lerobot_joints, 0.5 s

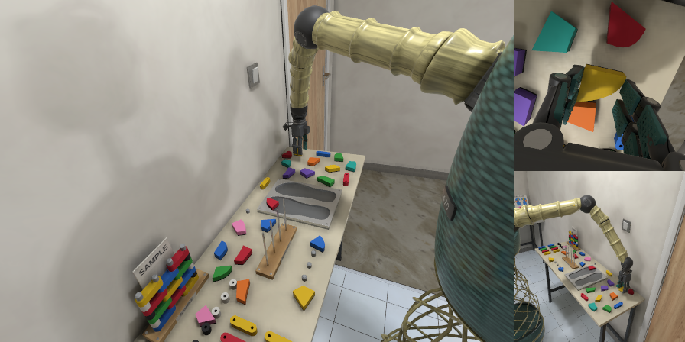R joints 109 30 -36 76 -139 39 119, 614 -814 70, 1 -1 -100, -22 -98 1, 50. Torso joints 794. Base. Camera 353 395 730, 34 -78 -53, -94 -33 -12
{"j1.pos": 109.1, "j2.pos": 30.2, "j3.pos": -35.6, "j4.pos": 76.2, "j5.pos": -139.0, "j6.pos": 38.5, "j7.pos": 119.4, "grip.pos": 45, "t1.pos": 794.3, "forward.pos": 0.0, "left.pos": 0.0, "turn_left.pos": 0.0}

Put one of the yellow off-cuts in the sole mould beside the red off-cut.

{"j1.pos": 115.4, "j2.pos": 22.8, "j3.pos": -31.7, "j4.pos": 90.6, "j5.pos": -139.6, "j6.pos": 29.9, "j7.pos": 94.8, "grip.pos": 43, "t1.pos": 794.2, "forward.pos": 0.0, "left.pos": 0.0, "turn_left.pos": 0.0}
